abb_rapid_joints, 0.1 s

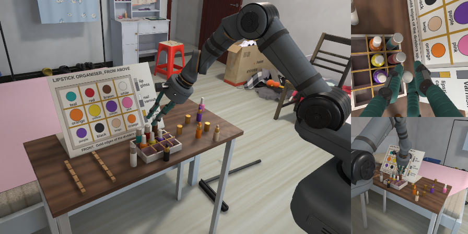R joints 3 -14 44 96 51 21 5, 731 167 869, 41 34 -85, 65 54 53, 24. Torso joints 719. Base. Camera -10 655 1375, 68 -55 -48, -60 -80 6
MoveAbsJ [3.0,-13.7,44.3,96.4,50.6,21.3,4.6], vmax, fine, tool0;
g_MoveTo 24.1;
Set_torso [718.7];
Set_base [0.0,0.0,0.0];

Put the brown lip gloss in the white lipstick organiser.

MoveAbsJ [5.2,-16.7,46.6,96.2,56.9,19.5,-0.4], vmax, fine, tool0;
g_MoveTo 17.7;
Set_base [0.0,-0.1,0.0];
